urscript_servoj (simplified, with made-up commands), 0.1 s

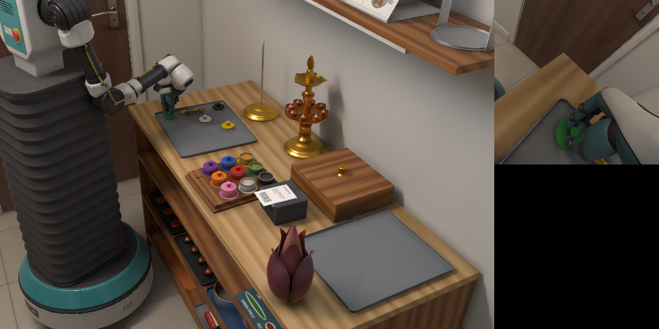R joints 9 3 93 38 -92 -73, 409 -144 819, 0 0 -100, 22 98 0, 9, tips 15 33 125, 25 55 126, 6 58 126, -10 40 66, -21 39 59. Torso joints 447. Base. Camera -891 -1726 1924, 62 55 -56, 67 -74 2
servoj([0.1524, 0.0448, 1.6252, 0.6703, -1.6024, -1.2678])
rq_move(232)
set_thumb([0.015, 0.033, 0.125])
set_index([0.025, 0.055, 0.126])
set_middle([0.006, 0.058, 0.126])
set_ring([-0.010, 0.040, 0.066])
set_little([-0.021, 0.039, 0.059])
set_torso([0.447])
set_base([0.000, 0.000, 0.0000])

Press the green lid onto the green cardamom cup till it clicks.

rq_move(255)
set_thumb([0.016, 0.043, 0.122])
set_index([0.023, 0.050, 0.124])
set_middle([0.006, 0.054, 0.123])
set_ring([-0.010, 0.040, 0.064])
set_little([-0.021, 0.039, 0.058])
set_base([0.000, 0.000, -0.0001])
